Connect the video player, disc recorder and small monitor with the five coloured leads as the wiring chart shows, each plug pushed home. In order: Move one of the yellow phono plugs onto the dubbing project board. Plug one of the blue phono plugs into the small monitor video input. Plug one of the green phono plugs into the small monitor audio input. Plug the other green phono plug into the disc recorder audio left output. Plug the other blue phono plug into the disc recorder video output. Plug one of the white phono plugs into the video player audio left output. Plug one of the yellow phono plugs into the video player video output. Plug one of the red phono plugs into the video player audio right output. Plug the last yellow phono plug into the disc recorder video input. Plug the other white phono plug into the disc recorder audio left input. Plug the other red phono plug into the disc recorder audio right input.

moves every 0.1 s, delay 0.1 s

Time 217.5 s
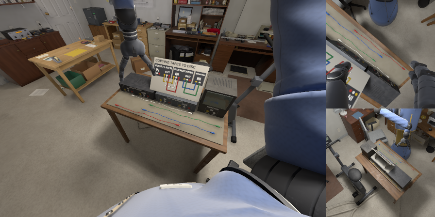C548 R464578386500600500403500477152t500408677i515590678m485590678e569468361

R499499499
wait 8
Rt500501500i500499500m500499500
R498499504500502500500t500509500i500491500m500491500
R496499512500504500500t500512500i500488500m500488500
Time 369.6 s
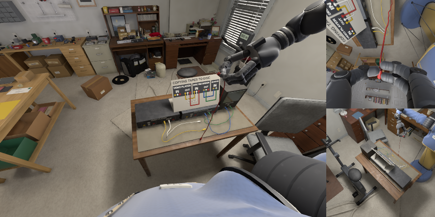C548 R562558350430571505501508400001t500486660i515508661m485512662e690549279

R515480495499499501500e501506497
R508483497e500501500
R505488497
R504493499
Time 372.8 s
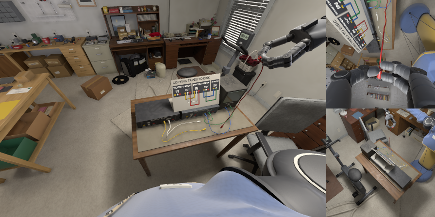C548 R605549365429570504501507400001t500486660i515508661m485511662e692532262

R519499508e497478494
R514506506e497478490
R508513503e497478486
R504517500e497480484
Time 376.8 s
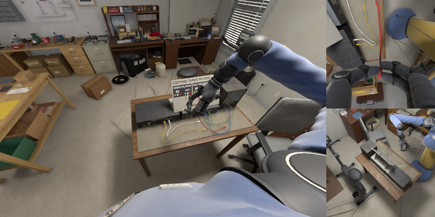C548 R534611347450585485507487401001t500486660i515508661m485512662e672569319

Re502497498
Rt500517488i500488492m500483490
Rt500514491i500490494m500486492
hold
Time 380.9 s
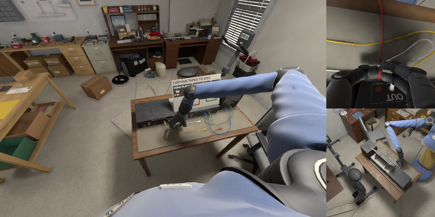C548 R524686371484598507404486474001t500486660i515508661m485511662e640568356

R495499511506501502500
R495499512
R496499510
R497499508
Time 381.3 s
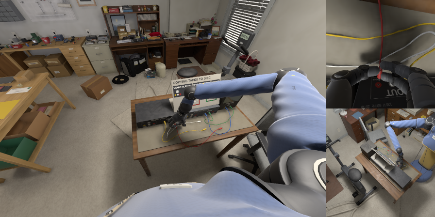C548 R523687376482598512404486474001t500486660i515508661m485511662e640569356

R498498506
R498498505
R497498505t500515490m500485492
Rt500517489i500488492m500484491
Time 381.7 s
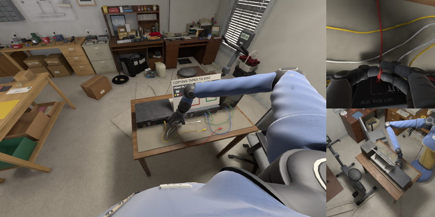C548 R522686379482598512404486474001t500486660i515508661m485511662e639569356

R498499502t500518488i500487491m500483490
Rt500519487
hold
hold
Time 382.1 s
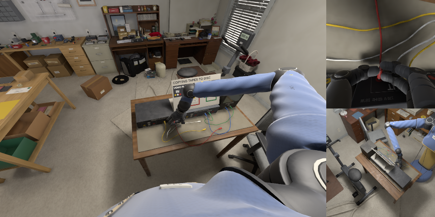C548 R522687380482598512404486474001t500486660i515508661m485511662e639569357

R498499502
R497499505
R497498508
R497498509
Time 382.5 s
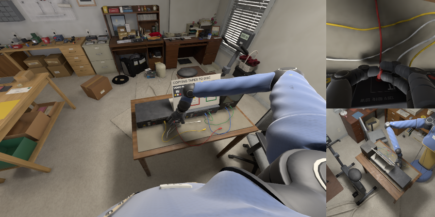C548 R521687381482598512404486474001t500486660i515508661m485511662e639569357

R496499509
R497499507
hold
hold
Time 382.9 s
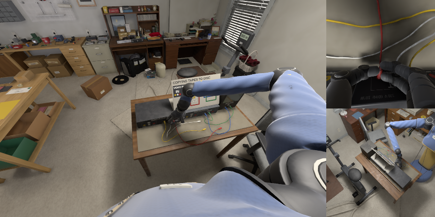C548 R521687383482598512404486474001t500486660i515508661m485511662e638569358

R498499503
R498499501e503498499
R498499500e501497500
hold
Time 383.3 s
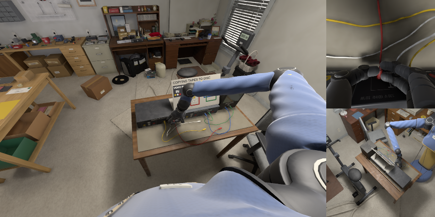C548 R521686382482598512404486474001t500486660i515508661m485511662e638569358

hold
hold
hold
hold
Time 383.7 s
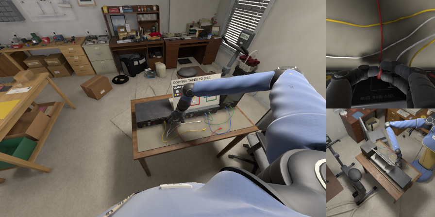C548 R521686382482598512404486474001t500486660i515508661m485511662e638568358

Rt500517488i500488492m500484490
Rt500509493i500496495m500492494
Rt500497498i500508498m500504497
Rt500491498i500512499m500510498
Rt500490500i500514501m500511499
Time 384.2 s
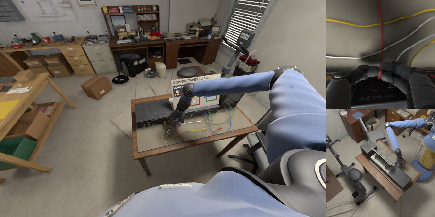C548 R521687382482598512404486474003t500485659i515509659m485512661e638568358

R499498499t500493500i500508501
Rt500498500m500503500
hold
Rt500501500
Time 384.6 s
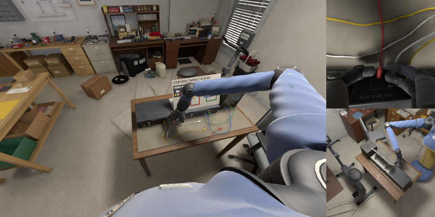C548 R521686382482598512404486474023t500476658i515521660m485522660e638568358

R500498498
R500497497
R500494496
R501491494500502500500
R505486490500505499500
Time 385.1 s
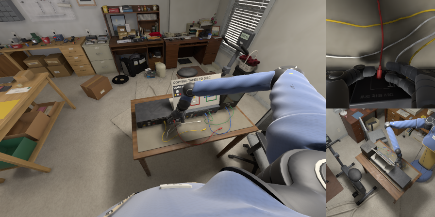C548 R521685382482598512404486474022t500477658i515521660m485522660e638568357

R510482485500510499500
R517482479500518498500
R524484476499524497500
R529487477499527497500e512491491
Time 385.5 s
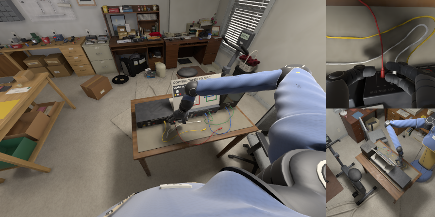C548 R526679375486598515401487491022t500477658i515522660m485522660e642565355

R535491481499529497500e514491488
R542495487498529497500e519491483
R547498493497529497500e521484481
R549500496497529497500e522484479
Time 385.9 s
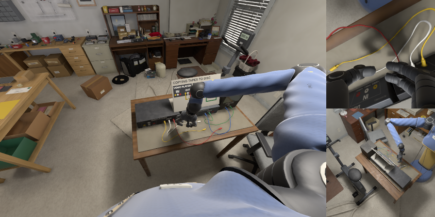C548 R543675368496598517406490534022t500477658i515522660m485522660e649561350

R550501497497529497500e524490475
R549503497497529497500e526496473
R545505498497529497500e522499476
R538511498497527498500e516502480
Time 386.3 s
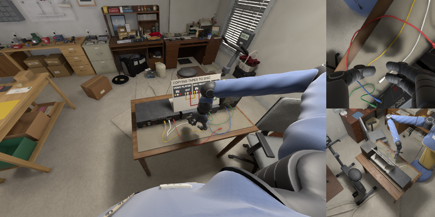C548 R565676367506599512430495571022t500477658i515522660m485522660e660556339

R529513498498524499500e512502484
R519511498498517499500e506502491
R509507499499510499500e504504495
hold
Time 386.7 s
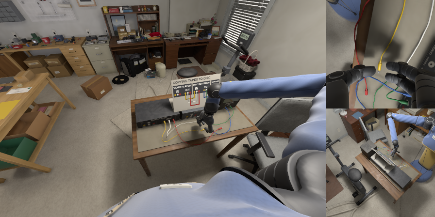C548 R579682366510599505460500592022t500477658i515522660m485522660e665556333

R500499499
hold
hold
R500504499500501500500
R500511499500502500500
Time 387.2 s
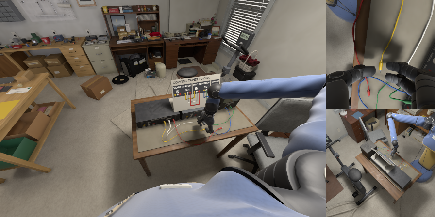C548 R580683366511599504463500593022t500477658i515522660m485522660e665557332

R500517500500502499500
R500519500500502499500
R500516499
R500512499
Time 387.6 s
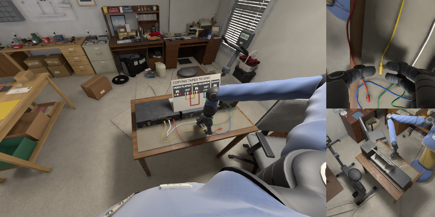C548 R580690367512599503466501594022t500477658i515522660m485522660e663560334

R500508499
R499505498
R499502499
hold
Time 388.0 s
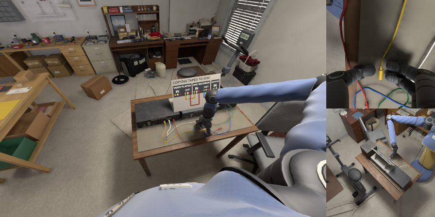C548 R580695367512599504466501594022t500477658i515521659m485522660e663562335

Ri500501502
hold
Rt500504500i500498502m500496500
R500498499t500505500i500497502
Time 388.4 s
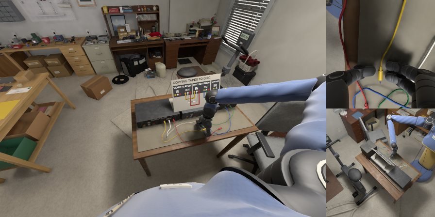C548 R580695367511599504466500594021t500477658i515520658m485522660e663563334

R501497499500499500500m500496500
Rt500503500i500496501m500496500
R500498499t500503500i500495500m500496500
R499498499t500503500i500495500m500496500
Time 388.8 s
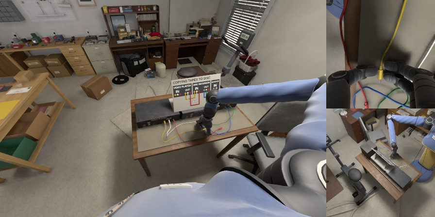C548 R581695367511599504466500594012t500483659i515517660m485517660e663562334

Rt500503500i500495500m500496500
Rt500504500i500495500m500496500
Rt500499500i500495500m500495500
Ri500495500m500501500
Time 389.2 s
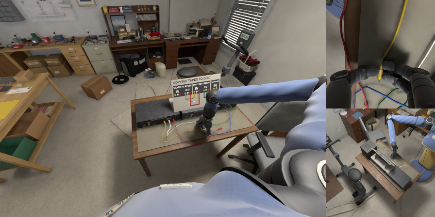C548 R581695367511599504466500594004t500486659i515511660m485513660e663562334

Rt500502498i500499499m500499499
Rt500505498i500499499m500498499
Ri500499498
hold
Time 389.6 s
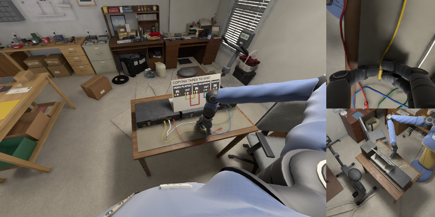C548 R581695367511599504466500594003t500485658i515510660m485512660e663562334

hold
R499497499i500498499
R499495499
R499492499500498500500t500504498
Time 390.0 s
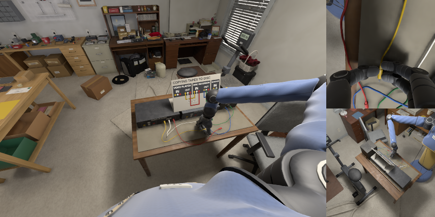C548 R581694367511599504466500594003t500486659i515510660m485512660e663562334

R499488499500496500500i500497499m500496498
R499485499500490500500t500505498e503492496
R498484499500484500500t500505497i500496498m500495498
R494483500500479500500
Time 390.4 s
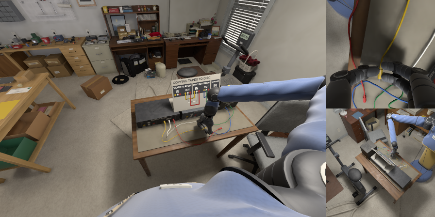C548 R580689367511599505455500589003t500486659i515510660m485512660e664560333

R489484499500474500500t500506496i500495497m500494497
R480486500500473500500
R472488501499473500500t500507496e489498514
R469491503499473500500e485497518
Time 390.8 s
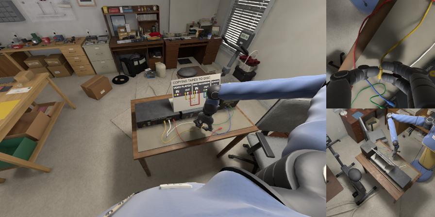C548 R574683368508599509424500565003t500486659i515510660m485512660e664558333

R470494503500473500500t500508495i500494496m500493496e487497516
R474497505500473501500e491501510
R480500508500474501500t500509495i500493496m500492496e494503506
R484504510500474500500e495504506
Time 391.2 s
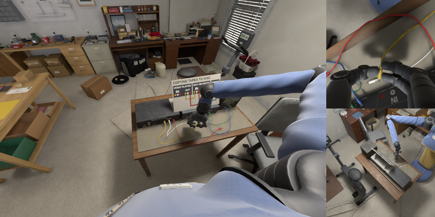C548 R562682370503599510404500528003t500486659i515510660m485512660e658557341

R487506513500474500500t500510494i500492496m500491495e495503505
R488507513499474501500
R489506511499476501500t500511493m500490495
R492504508500483500500t500512493i500491495
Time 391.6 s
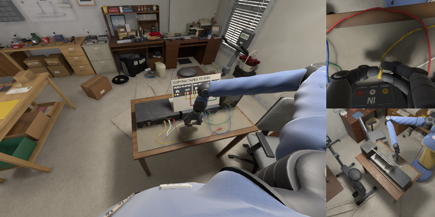C548 R556684376499600510401500488002t500486659i515510660m485512660e654558344

R495502505501489500500
Rt500513492i500490494m500489494
R499499499
R499499499500499500500
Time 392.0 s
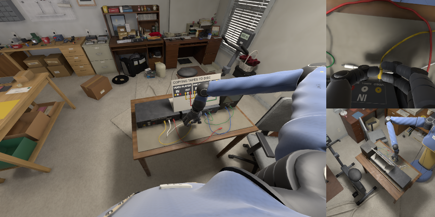C548 R554686378498599510403500474002t500486659i515510660m485513661e653559346

Rt500514491i500489493m500487493
hold
R499498500500501500500
R497499506498501500500t500515490i500488493m500486493
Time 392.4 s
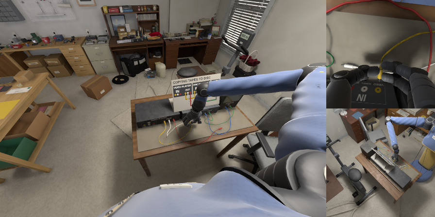C548 R554686378498600510404500474002t500486659i515510660m485512661e653559346

R495499513497501500500
R495499515497501499500t500516489i500487492m500486492
R497499512
R498499508e497499503
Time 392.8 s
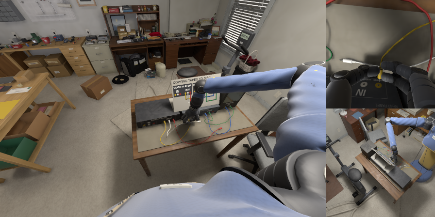C548 R553686384498600506403500475002t500486659i515510660m485512661e650559349

R498498505e500499501
R498498505501500500500e499500501
R498499504e499500501
R498498503
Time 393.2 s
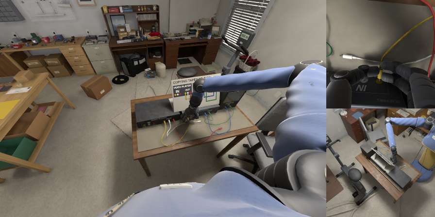C548 R552686387498600506403500475002t500486659i515510660m485512661e648558350

hold
hold
R499498500
hold
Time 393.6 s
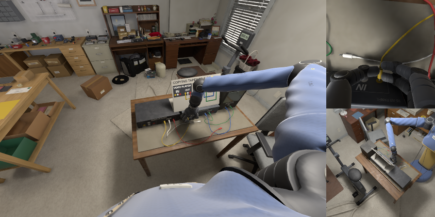C548 R552686387498600506403500475002t500486659i515510660m485512661e648558351

hold
hold
R498498503
R497498506
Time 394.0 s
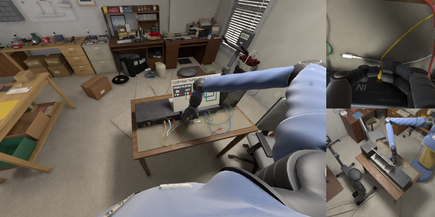C548 R552687387498600506403500475002t500486659i515510660m485512661e648558351

R497498508
R497497508
R497497508
R497498507
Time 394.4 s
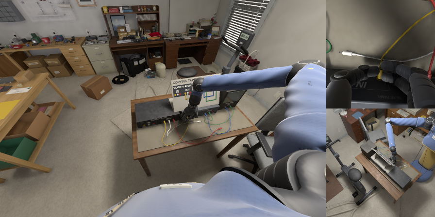C548 R552687390498600506403500475002t500486659i515509660m485512661e647559352

R498497505
hold
R499497501
R500497499
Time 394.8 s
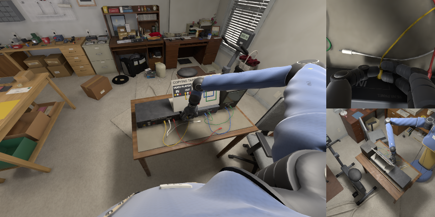C548 R551687390498600506403500475002t500486659i515509660m485512661e647559352

R500498498
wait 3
Rt500517489m500485492
Rt500511492i500493494m500491494
Rt500499498i500504498m500501497
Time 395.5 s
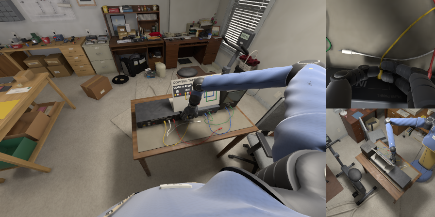C548 R552687390498600506403500475002t500486659i515509660m485512661e647559351

Rt500491501i500511500m500508499
R499497498t500489502i500512501m500509500
R499497499t500492500i500509501m500509501
Rm500504500
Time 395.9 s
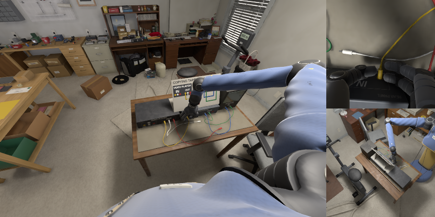C548 R552686389498600506403500475019t500478660i515520660m485520660e647559351

Rt500500499i500501500m500501500
hold
R499495498
R500491496m500499500
R504486494500501499500
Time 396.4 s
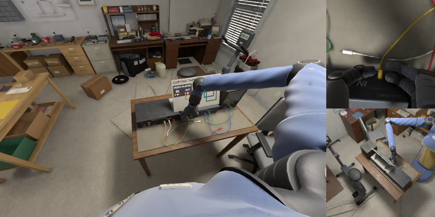C548 R552686389498600506403500475023t500477659i515522660m485522660e647558351

R509481492500502498500
R518481492500503495500e508489494
R528485493499504493500e507489494
R535493497499505492500e506485495
